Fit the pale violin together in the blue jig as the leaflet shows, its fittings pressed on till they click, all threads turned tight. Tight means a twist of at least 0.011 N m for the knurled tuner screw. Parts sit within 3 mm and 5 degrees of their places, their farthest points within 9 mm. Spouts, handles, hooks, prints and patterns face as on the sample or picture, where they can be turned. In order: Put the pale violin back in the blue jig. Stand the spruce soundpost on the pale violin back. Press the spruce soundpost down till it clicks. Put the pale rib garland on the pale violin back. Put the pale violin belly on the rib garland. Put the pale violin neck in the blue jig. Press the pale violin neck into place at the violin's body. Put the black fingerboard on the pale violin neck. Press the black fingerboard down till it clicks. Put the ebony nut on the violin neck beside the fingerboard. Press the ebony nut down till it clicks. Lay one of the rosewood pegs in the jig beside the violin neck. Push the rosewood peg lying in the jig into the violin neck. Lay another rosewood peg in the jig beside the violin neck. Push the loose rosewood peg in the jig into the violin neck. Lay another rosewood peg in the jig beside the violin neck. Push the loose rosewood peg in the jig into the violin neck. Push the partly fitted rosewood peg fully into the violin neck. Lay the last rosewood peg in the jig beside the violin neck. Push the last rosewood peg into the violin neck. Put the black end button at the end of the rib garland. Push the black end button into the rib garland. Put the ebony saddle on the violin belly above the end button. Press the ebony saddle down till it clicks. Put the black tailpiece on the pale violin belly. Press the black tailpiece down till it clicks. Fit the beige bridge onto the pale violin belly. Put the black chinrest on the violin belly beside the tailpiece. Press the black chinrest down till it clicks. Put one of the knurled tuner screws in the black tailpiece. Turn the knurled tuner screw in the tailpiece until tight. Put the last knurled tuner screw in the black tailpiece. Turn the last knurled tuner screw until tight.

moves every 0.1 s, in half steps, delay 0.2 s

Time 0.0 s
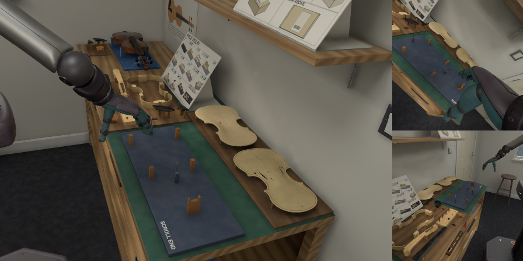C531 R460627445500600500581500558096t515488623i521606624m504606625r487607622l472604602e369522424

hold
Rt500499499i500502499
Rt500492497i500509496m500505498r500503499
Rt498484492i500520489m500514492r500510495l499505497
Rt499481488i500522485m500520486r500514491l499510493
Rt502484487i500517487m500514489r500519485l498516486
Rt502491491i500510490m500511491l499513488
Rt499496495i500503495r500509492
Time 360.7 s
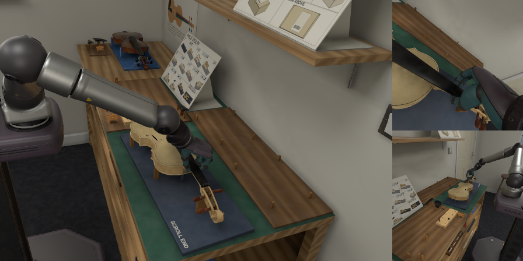C531 R511663460497600506590500543023t516527624i524565625m507565625r490543556l478542551e412572423

hold
R499500502504500501500
R497504500507500501500
R498506499510500503500
R498508499513500506500
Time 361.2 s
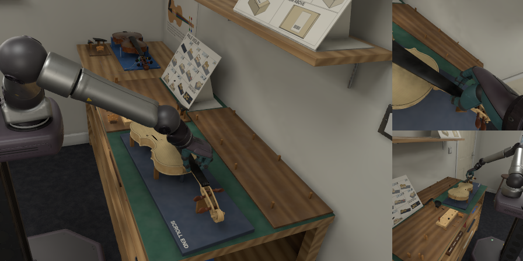C531 R511664460497600508590499543023t516527624i524565625m507565625r490543556l478542551e412573423

R500508497515500507500
R500508497515500507500
R500508497515500507500e503542474
R500508497515500507500
R500508497513500506500
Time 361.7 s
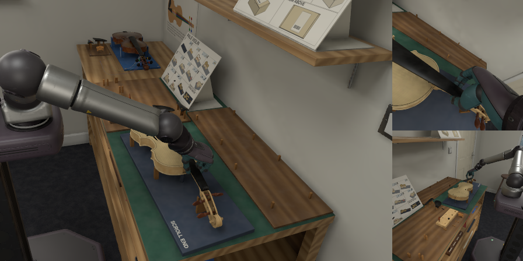C531 R511665459493598517590499543023t516527624i524565625m507565625r490543556l478542551e412579418

R500506497512500504500
R500504500507500503500
hold
hold
hold
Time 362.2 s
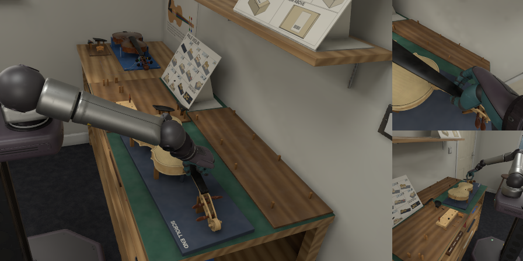C531 R511667459489596524590499543023t516527624i524565625m507565625r490543556l478542551e413585415

hold
Rt502514496i499493498m499494498
Rt499500500i500499500m500499500
Rt500498500i500502500m500502500
Rt500497500i500504500m500504500
Rt501493500i500509500m500510500r500499502l500499501
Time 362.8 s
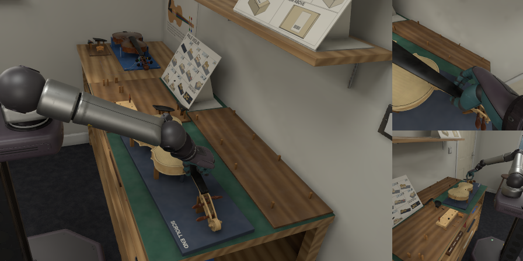C531 R511667459489596525590499543026t515524625i524566625m507566625r490543556l478542551e413585415

R497500500500500500500t500493500m500508500r501497503l501498505
Rt500497500i499504500r500499505l501499504
R497498500r500499503l501498504
Rr500501504l500499504
Rt499501500r500501504l500499504
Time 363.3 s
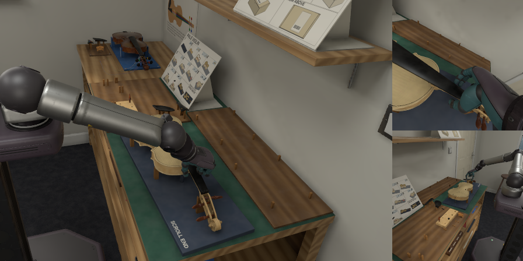C531 R511667459489596525590499543041t516518625i524574625m507575625r490541560l478540555e413585415

Rl500500503
Rr500500502
R497494500t500497500i500503500m499503500
R498486499r500499501l501500500
R501472496m500502500
R502460491r500499501
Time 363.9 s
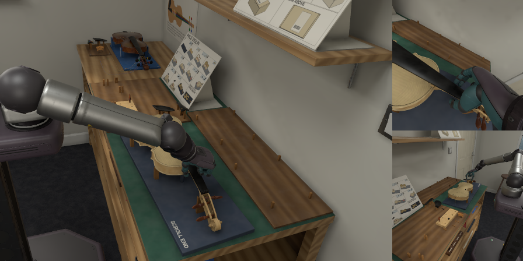C531 R511667459489596525590499543043t515518625i523576625m506576625r490542565l478539559e413585415

R503450490
R503446487
R504448488
R503456490
R501468493
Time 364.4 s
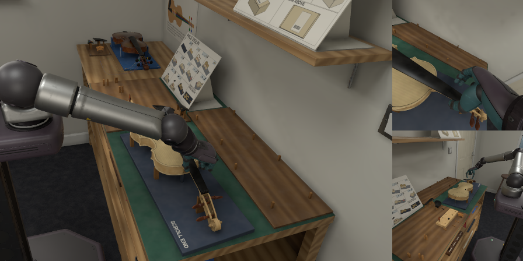C531 R512659457489596525590499543046t515516625i523577625m507578625r490540566l479539559e411581416

R500480497
hold
hold
hold
hold
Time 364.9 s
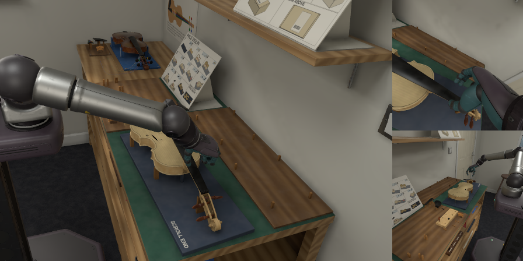C531 R513654456489596525590499543046t515516625i523577625m507578625r490540566l479539559e411580417

Rt500498500i500503500
Rt500486501i500517499m500509500r500499505l500500501
Rt499468496i499535492m499523497r498509529l500500516
Rt500457487i498543484m498541489r495543547l497520540
Rt499463482i497530486m498538486r494577536l492562538
Rt499479486i498518489r497575508l488582507
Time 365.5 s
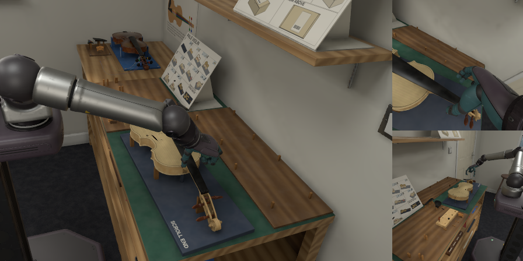C531 R513654456489596525590499543096t514485621i523612618m506602622r488551598l479540581e411580417

Rt501492493m499513492r502546491l493560486
Rt501498497r503518492l500524484
Rr502508495l501508491
R496498505500496500500
R494498513497486500500
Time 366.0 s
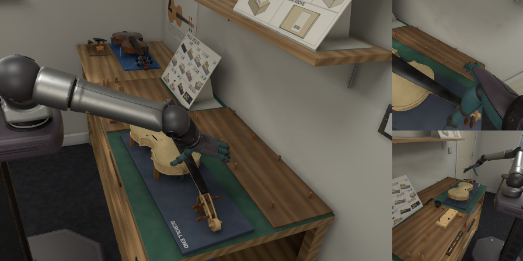C531 R513654456489596525590499543096t515464607i521629607m504630609r487629606l470622587e411580417

R491498524496474502500
R490500535493462502500
R487500541492456504500
R488498544490452502500
R486498546490450502500
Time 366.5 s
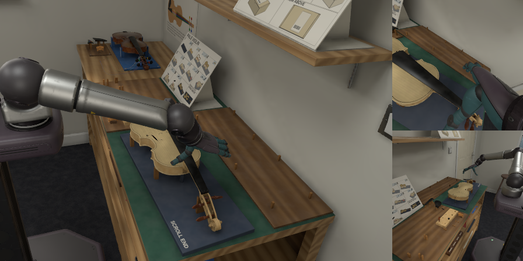C531 R511654460484597519581502558096t515464607i521629607m504630609r487631604l469625584e415582418

R486498546490450502500e543520517
R485500547490450502500
R484500546490450502500
R484498546490450502500
R484498546492450504500
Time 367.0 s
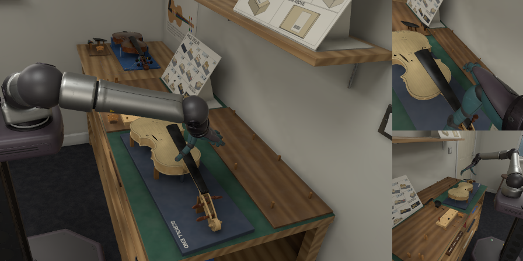C531 R509654468478597506557508582096t515464607i521629607m504630609r487631604l469625584e423585421

R484498546492450504500
R484500546491450505500
R484500546490450502500
R484500546490450502500
R484500546490450502500e543510539
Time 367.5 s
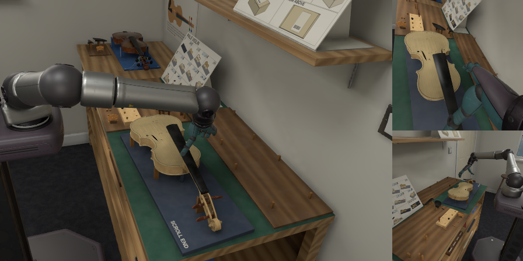C531 R506654477476597492525514596096t515464607i521629607m504630609r487631604l469625584e432587428

R484500546490450502500e543510542
R481506546490450502500e541512541
R478516546492452504500
R477528541492460504500
R478540531495472503500
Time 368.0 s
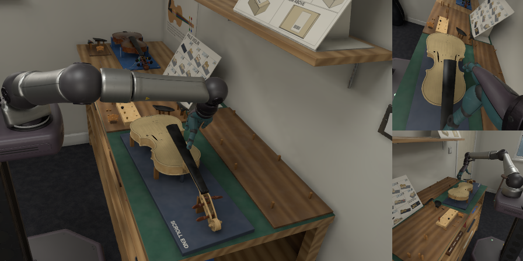C531 R503655485479595478491521597096t515464607i521629607m504630609r487631604l469625584e440589436

R481546521
R483546512
R487536507
hold
hold
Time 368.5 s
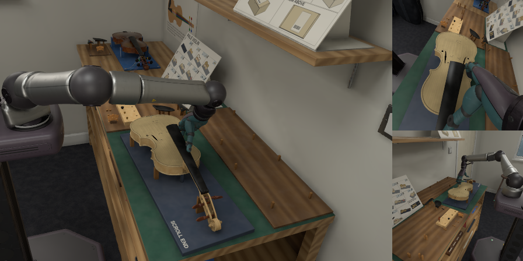C531 R500664490481594473478523595096t515464607i521629607m504630609r487631604l469625584e443591438

hold
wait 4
R499504502500498497500
R499508502
R497512503
R497512503
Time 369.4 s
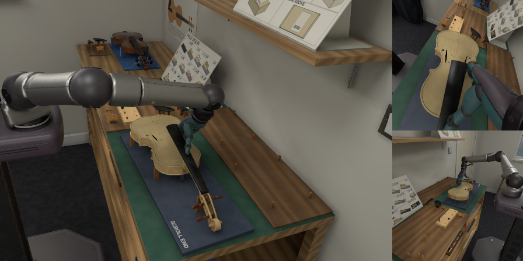C531 R500665490481594473478523595096t515464607i521629607m504630609r487631604l469625584e443592438

R497512503
R496510502
R496512502502500501500m500501500
R496514502504500501500
R496516505506500502500m499501500
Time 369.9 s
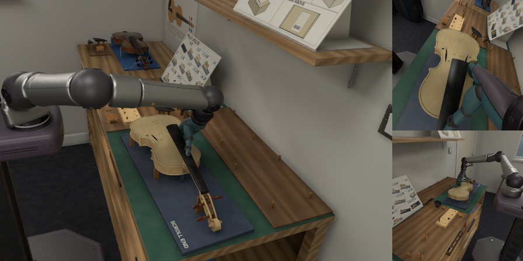C531 R500667490482595473478523595096t515464606i521629607m505630608r487631604l469625584e443593437

R496518505
R495518503503500503500
R496518502503500503500t496501501
Rm498502501
Rt495502501
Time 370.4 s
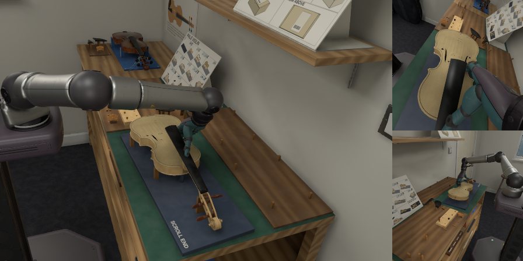C531 R500668491482595475478521595096t518463605i521629607m505630608r487631604l469625584e443593437

hold
Rt494502502
Rt494502502
Rt493503502
Rt493503502m497501500
R497518500t493503502
Rt493503503
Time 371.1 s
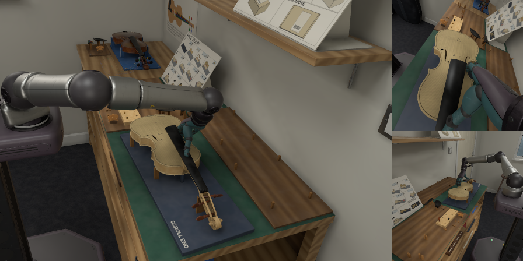C531 R499667491482595476479520596096t517463605i521629607m504631608r487631604l469625584e443593437

Rt492503503
hold
Rt492504503
Rm498499502
Rt491504503
Rm498498502
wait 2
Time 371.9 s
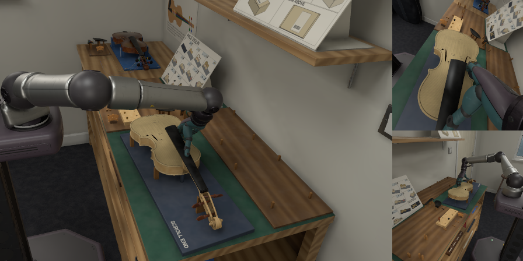C531 R499667491482595476479520596096t516463606i521629607m504632608r487631604l469625584e443593437

hold
R499518502503496503500t491505503m498497502
R500518503503494503500t490505503
R500520503m499497502
R500524503t492505504
R499526502
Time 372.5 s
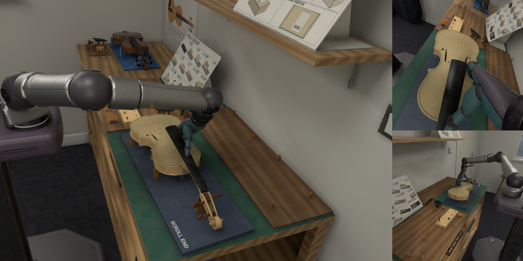C531 R500667491483595476477520595096t514463605i521629607m504631608r487631604l469625584e444594437

R496528502
Rt493506505
Rt493506505m498498502
hold
hold
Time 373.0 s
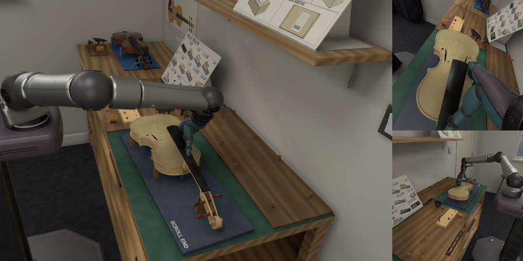C531 R500667491483595475477520595096t515463605i521629607m505630608r487631604l469625584e444594438

Rm497498502
Rm497498503
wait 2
R496526502t493507506
R495524503
R493524505
R493522505
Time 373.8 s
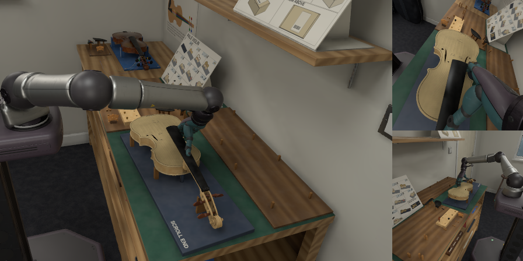C531 R500667491483596476477520595096t515463605i521629607m504630608r487631604l469625584e444594438

R493522505503500505500t492507506m498499502
R492522507m498500502
R495524506t491507506
R495526506m499501501
R496530505m499502501
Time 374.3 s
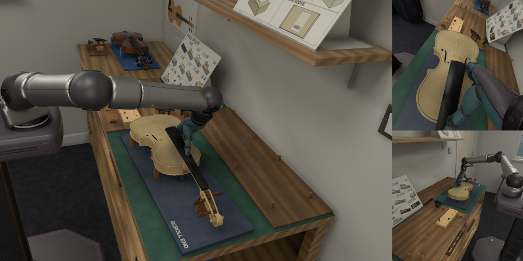C531 R499667492482596476478520595096t516463605i521629607m503628609r487631604l469625584e443593437

R496532505t491508506m499503500
hold
Rt490508506m499504500
Rm499504500
Rt489508506m499504499
Rt489509506m499505499
Rt488509506
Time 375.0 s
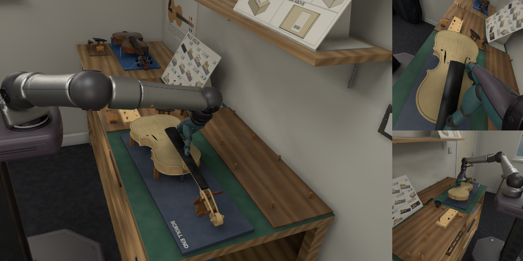C531 R499667492483596476478520596096t517462605i521629607m504628609r487631604l469625584e444594437

Rm499504500
hold
Rt488509506m500500501
Rm500499502
Rm500498503
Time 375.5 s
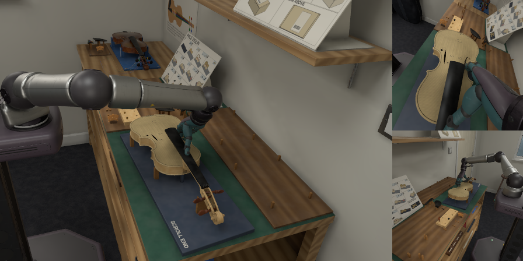C531 R499668492483595475478521595096t516462604i521629607m503634606r487631604l469625584e444593438

Rt488510507m500497503
R496530502m500496503
R496532502506496505500m500495503
R496534502e505532491
R494538501m500495504
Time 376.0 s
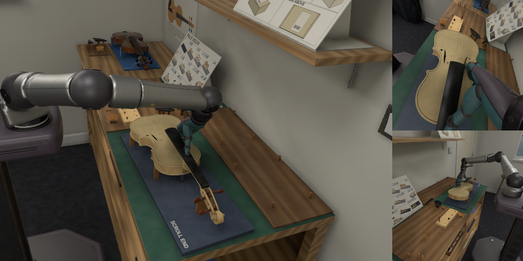C531 R499668493483595475479521595096t515462604i521629607m504634606r487631604l469625584e444593438

R496540499m500494504
R496542499508496506500m500494505
Rm500493505
hold
Rm500492506
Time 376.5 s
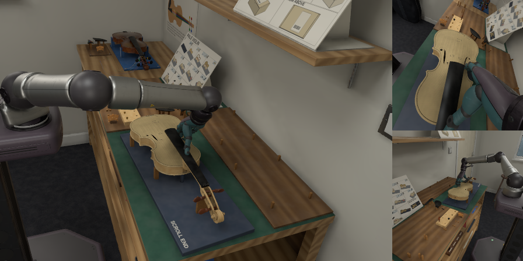C531 R499668493483596476479521595096t516462604i521629607m504633606r487631604l469625584e444594437

hold
Rt488511508m500491507
hold
Rm500490507
hold
Rm499489507
Rt487512508
Rm499488507
R495540496
R495536496505496507500
R497530495m500487508
R497526495503496505500
R497520495502496504500t488512508m500486508
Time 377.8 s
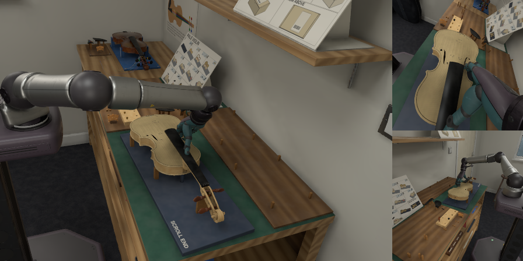C531 R499668493483596476478521595096t516462604i521629607m504632607r487631604l469625584e444594437

R498516493
R498514493499498504500m500486507
R498512490t492512508
R499512489
R499512489500498503500t497511509m501490505
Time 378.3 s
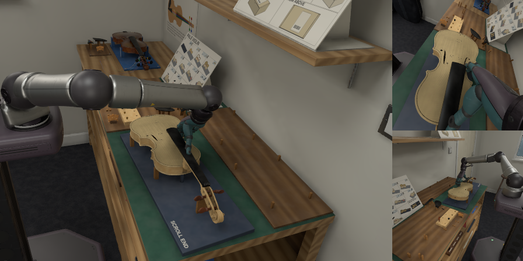C531 R499667493483595475478521595096t509463605i521629607m503629610r487631604l469625584e444593438

R500508487t507496499
R500506487494498501500t509491495m500492504
R500506487t508491494m500492504
R500506487t504495496m500493504
R500506487m500493503
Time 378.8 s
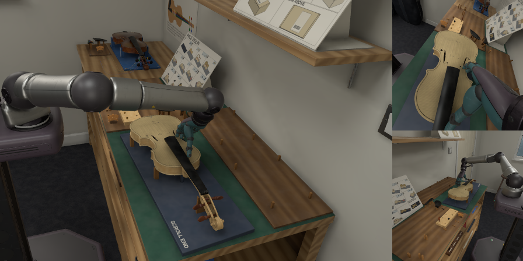C531 R500667492482596477477519595096t512467609i521629607m504628610r487631604l469625584e444594437

R500506487m500494503
hold
R499506492m499495503
Rm499496502
hold
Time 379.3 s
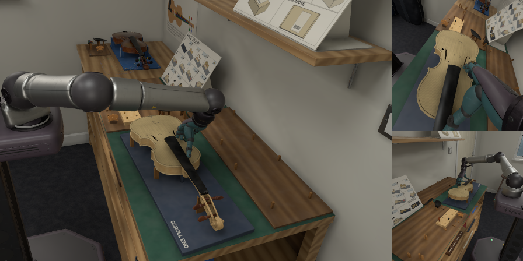C531 R500667490482595476476519595096t515464606i521629607m505628610r487631604l469625584e444594437

Rm498496502
Rm498497502
hold
Rm498497502
hold
Rm498498502
hold
R497504500497502500500
R495502503503504503500m498498501
R492504507510504503500
R491510511517504504500m498499501
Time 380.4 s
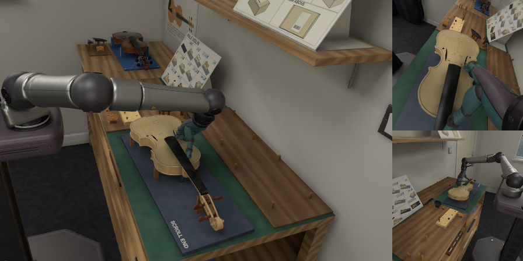C531 R500668490482595477477519595096t515464606i521629607m504629609r487631604l469625584e444595437

R491512511517504504500m498501500
R492514509515502504500m499502500
R495514506509502502500m500502499
R496512505506500502500
R497512503m501501499
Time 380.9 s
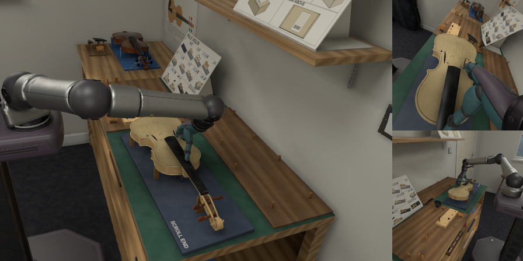C531 R499670492479597487479508597096t515464606i521629607m502629609r487631604l469625584e443599434

R495510503m501501500
R493508505m502500500
R493506505
R493506505
R493506505500500500500m501499502
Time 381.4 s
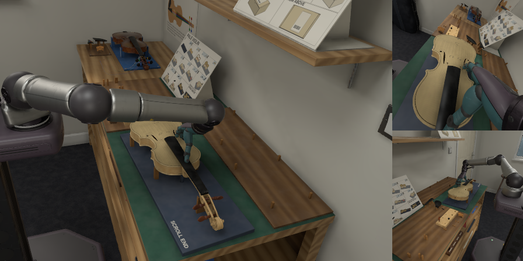C531 R499671493478597490479506598096t515463606i521629607m503631607r487631604l469625584e443600434

R493508505
R493512505502500501500m501498502
R495516503502498501500
R495518503502498501500
R495520503502498501500t499502502
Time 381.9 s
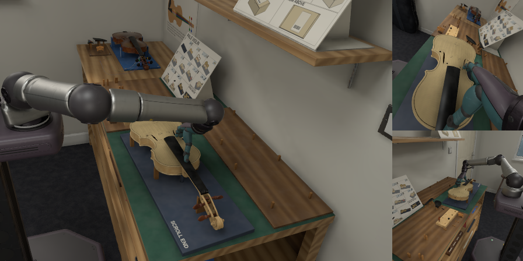C531 R499671493478597490479505598096t515463605i521629607m504631607r487631604l469625584e443600433

Re501518496
Rm500497503
Rt497503503
Rm499497503
Rt497503504
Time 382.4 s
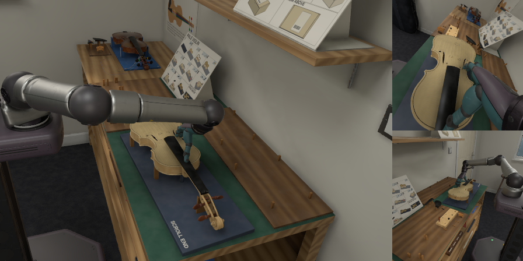C531 R499671493479597491479505598096t517462604i521629607m505631607r487631604l469625584e443601433

hold
Rt496504504m499496504
hold
R493514502t495504504m498495504
R493504502t495505505
R494490501
R496472499t495505505
R498448493502500501500
R503420487503502500500m501501499
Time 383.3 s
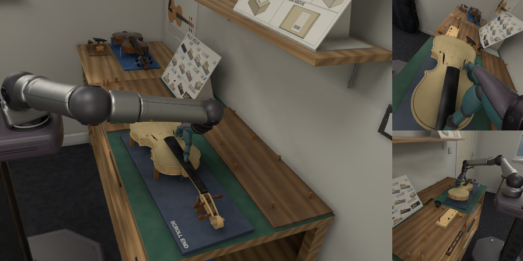C531 R499671494478597490478505598096t515464606i521629607m503629610r487631604l469625584e443600433

R509410473503512497500t502498498m501503498
R517418460502522491500t503497497m501503498e466462478
R523436449500534487500t503505505i500489510m500488510r500488510l503490510e458468466
R525456443501540486500t502512509m500488510
R525470443500544484500i500487510m500487509r500489509l502491509
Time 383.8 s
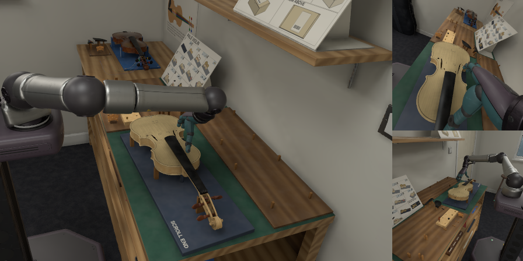C531 R501656489480598493486504599096t514465608i521629607m504629609r487630604l469624584e438593430

R525476446500544484500t500508505i500485509m500486508r500488508l501492507
R527478444500544484500t500504502r500488507l500490508
R527480444501544483500t500503501i500492504m500495503r500495503l500494504
R527480444501544483500t500503502m500498501r500496503l500495503
R525480446501544483500t500506504
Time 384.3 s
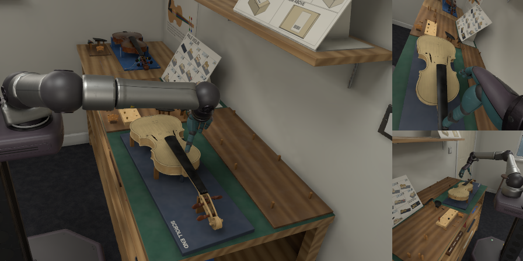C531 R507650478489599498516504599096t515479618i521608623m504608625r487610620l472608600e428588423

R522482451501540486500
R517486460500532487500t500509502i500493502m500495501
R511490473499522492500t500501500i501500500m500499500r500499500
Rt500501501
R502496494500506497500
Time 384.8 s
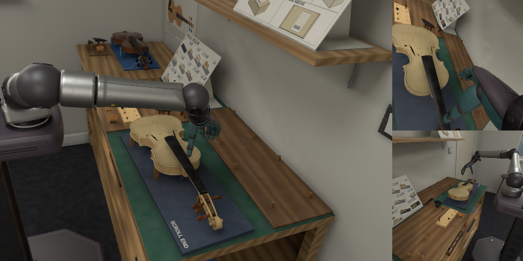C531 R512647468498600500542500591096t515488623i521603625m504605626r487607622l472604602e420584420

Ri500501500m500501500
hold
hold
hold
R496498502
